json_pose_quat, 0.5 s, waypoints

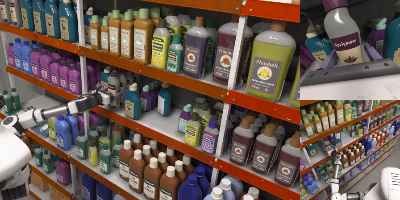R 897 74 1179, 100 0 1, 0 -100 -2, 83. Base. Camera -140 -950 1829, 72 54 -43, 62 -79 4
{"arm": {"position": [0.897, 0.074, 1.179], "rotation": [0.006, -0.704, 0.005, -0.711], "gripper": 0.083}, "base": [0.000, 0.000, 0.000]}

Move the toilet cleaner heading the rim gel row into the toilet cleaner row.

{"arm": {"position": [0.886, 0.074, 1.178]}}
